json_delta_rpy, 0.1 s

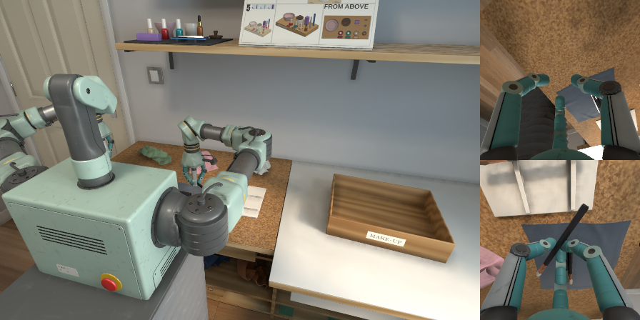R 494 14 70, 0 0 -100, -83 56 0, 5, tips 0 -16 147, 6 5 145, -6 5 146. L 429 370 171, 1 0 -100, 100 -1 1, 40, tips 0 28 147, 24 -14 146, -24 -14 146. Base. Camera -337 -390 666, 85 22 -47, 26 -97 1

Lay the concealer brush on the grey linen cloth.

{"right": {"position": {"x": -1.1, "y": 10.1, "z": -1.5}, "rotation": {"roll": 0.2, "pitch": 0.1, "yaw": 3.2}, "grip": 0.00}}
